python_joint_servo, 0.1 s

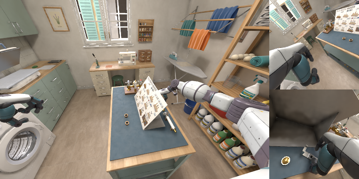R joints 70 53 -74 65 110 -53 -59, 764 -406 45, 0 0 -100, 55 84 0, 18, tips 24 31 134, 26 86 135, 9 54 93. L joints 100 96 -85 130 83 -60 19, 483 421 343, -1 0 -100, -95 30 1, 17, tips 24 -32 133, 25 -85 135, 8 -54 93. Torso joints 561. Base. Camera 124 -16 707, 79 -15 -59, -18 -98 0
right.servo_j([1.223, 0.917, -1.295, 1.143, 1.915, -0.927, -1.033])
right.gripper.move(0.018)
right.move_thumb(0.024, 0.031, 0.134)
right.move_index(0.026, 0.086, 0.135)
right.move_middle(0.009, 0.054, 0.093)
left.servo_j([1.746, 1.677, -1.485, 2.263, 1.449, -1.043, 0.324])
left.gripper.move(0.017)
left.move_thumb(0.024, -0.032, 0.133)
left.move_index(0.025, -0.085, 0.135)
left.move_middle(0.008, -0.054, 0.093)
torso.move(0.561)
base.move(0.000, 0.000, 0.000)

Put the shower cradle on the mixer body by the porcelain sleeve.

right.servo_j([1.196, 0.889, -1.302, 1.099, 1.934, -0.907, -1.082])
right.move_middle(0.008, 0.054, 0.093)
left.servo_j([1.745, 1.678, -1.486, 2.264, 1.449, -1.042, 0.324])
left.move_thumb(0.024, -0.033, 0.133)
left.move_middle(0.009, -0.054, 0.092)
